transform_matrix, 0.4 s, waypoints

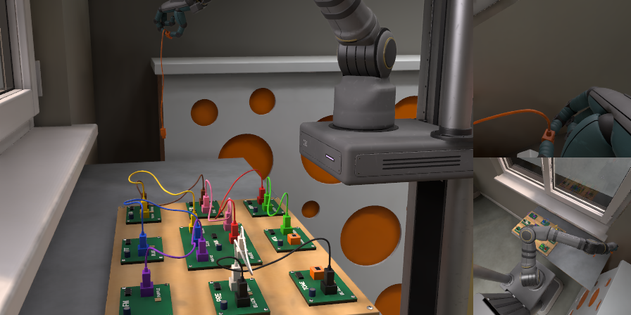R 461 -312 1144, 13 -42 -90, 81 -48 34, 3, tips 14 27 90, 16 49 91, 5 38 54. Base. Camera 546 1071 1133, -18 -96 -22, -98 19 -1
matrix: 0.576 0.808 0.125 0.461 0.767 -0.481 -0.424 -0.312 -0.283 0.341 -0.897 1.144; gripper: 0.003; thumb: 0.014 0.027 0.090; index: 0.016 0.049 0.091; middle: 0.005 0.038 0.054
base: 0.000 0.000 0.000

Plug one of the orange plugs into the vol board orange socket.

matrix: 0.576 0.808 0.127 0.460 0.767 -0.480 -0.426 -0.311 -0.283 0.343 -0.896 1.145; gripper: 0.000; thumb: 0.016 0.031 0.088; index: 0.016 0.046 0.090
base: -0.037 0.055 0.000
